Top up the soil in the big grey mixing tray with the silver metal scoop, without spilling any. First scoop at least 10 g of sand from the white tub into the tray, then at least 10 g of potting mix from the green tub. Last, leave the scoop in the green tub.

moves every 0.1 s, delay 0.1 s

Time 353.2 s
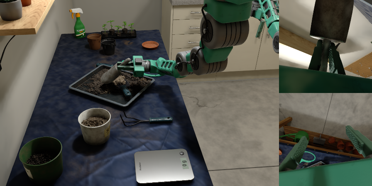C533 R646668654490600502555507417104e659644567 L460689604402492483513534407017e547650535

L485480493512486482500
L484479488514484480500
L485481482516484481500
L487483477518484483500
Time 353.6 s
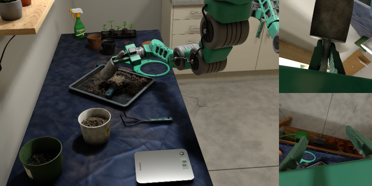C533 R646668655490600502555507417104e659644567 L454681601409523465542543420017e542643536

L489486471519484485500
L491486466520483488500
L492488459521483490500
L493490452522483490500
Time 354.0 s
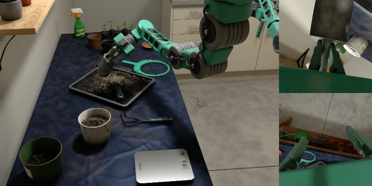C533 R646668655490599502555507417104e659644567 L450675587427552456568552448017e538643529

L492491447522484490500
L491492443522485490500
L492495441522485490500
L493499440521486491500
